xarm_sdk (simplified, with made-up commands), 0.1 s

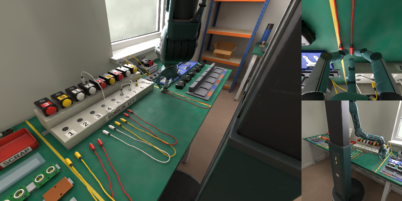R 305 -311 33, 21 1 -98, 45 88 11, 19, tips 0 -18 153, 15 9 153, -16 9 152. Base. Camera -50 304 442, 48 -66 -58, -80 -60 2
arm.set_servo_cartesian([304.9, -310.7, 33.0, 173.4, 10.5, 151.7])
arm.set_gripper_position(107)
arm.move_thumb(0.0, -17.5, 152.6)
arm.move_index(15.1, 8.7, 152.6)
arm.move_middle(-15.5, 9.0, 152.3)
base.move(0.0, 0.0, 0.0)

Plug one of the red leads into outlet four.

arm.set_servo_cartesian([298.0, -310.3, 23.2, 171.8, 14.0, 151.7])
arm.set_gripper_position(109)
arm.move_thumb(0.0, -17.4, 152.4)
arm.move_index(15.5, 8.8, 152.7)
arm.move_middle(-15.0, 8.5, 152.8)
base.move(0.1, 0.0, 0.0)
